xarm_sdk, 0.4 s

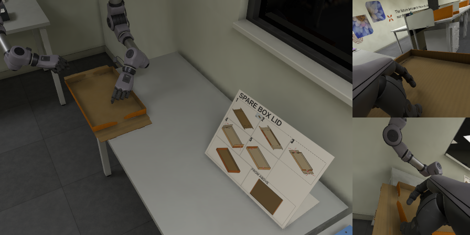R 112 -130 827, -4 45 -89, 38 84 40, 22, tips 15 21 124, 23 71 126, 5 44 74, -11 40 66, -27 38 60. L 392 33 772, -8 -37 -92, -83 54 -15, 21, tips 15 -21 124, 23 -71 126, 5 -44 74, -11 -40 66, -27 -38 59. Camera 1669 -353 1786, -66 37 -66, 49 87 0
right.set_servo_cartesian([111.5, -129.8, 827.0, 155.8, -11.9, 161.0])
right.set_gripper_position(192)
right.move_thumb(14.9, 20.6, 124.3)
right.move_index(22.6, 71.1, 125.6)
right.move_middle(5.0, 43.6, 74.3)
right.move_ring(-11.3, 40.1, 66.3)
right.move_little(-27.0, 37.6, 59.5)
left.set_servo_cartesian([392.4, 33.1, 771.6, -170.9, -20.5, -126.3])
left.set_gripper_position(188)
left.move_thumb(14.9, -21.3, 124.1)
left.move_index(22.7, -71.4, 125.8)
left.move_middle(5.0, -43.5, 74.3)
left.move_ring(-11.3, -40.4, 66.4)
left.move_little(-27.1, -37.7, 59.4)

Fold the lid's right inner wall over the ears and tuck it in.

right.set_servo_cartesian([83.2, -102.1, 815.4, 145.3, -15.9, 147.5])
right.move_thumb(14.5, 20.9, 124.2)
right.move_index(22.8, 72.2, 125.4)
right.move_middle(5.0, 43.6, 74.9)
right.move_ring(-11.3, 40.8, 66.1)
right.move_little(-27.1, 37.6, 60.2)
left.set_servo_cartesian([388.9, 33.5, 761.4, -170.4, -20.2, -126.7])
left.set_gripper_position(254)
left.move_thumb(6.9, -13.9, 125.0)
left.move_index(22.5, -71.5, 126.0)
left.move_middle(5.0, -43.5, 74.7)
left.move_ring(-11.3, -40.4, 66.5)
left.move_little(-27.1, -38.0, 59.5)
